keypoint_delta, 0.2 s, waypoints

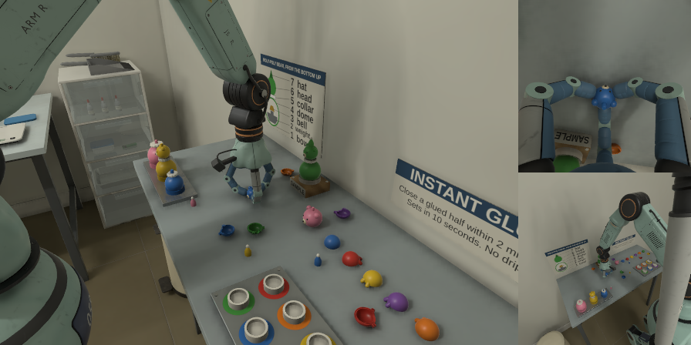R -32 433 687, 0 100 -1, -22 1 97, 24, tips 0 -21 132, 17 10 132, -18 10 132. Base. Camera 1239, -2 47 88, 100 4 0

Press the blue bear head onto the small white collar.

R500500500496500516504500484t500509494i488493491m513493491
